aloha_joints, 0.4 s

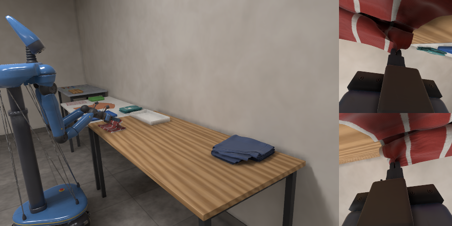R joints -20 -1 118 -26 -58 -154, 591 -117 86, 90 -7 -44, 8 100 1, 1. L joints -26 -2 120 -30 -63 -145, 569 90 86, 88 6 -46, -12 99 -9, 2. Torso joints 571. Base. Camera -124 -2041 628, 53 81 -24, 83 -56 -5
[-0.449, -0.028, 2.094, -0.520, -1.097, -2.524, 0.02, -0.349, -0.015, 2.059, -0.451, -1.010, -2.690, 0.01, 0.571, 0.000, 0.000, 0.000]

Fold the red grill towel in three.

[-0.500, -0.149, 2.082, -0.688, -0.917, -2.342, 0.00, -0.387, -0.134, 2.043, -0.621, -0.814, -2.523, 0.01, 0.571, 0.000, 0.000, 0.000]
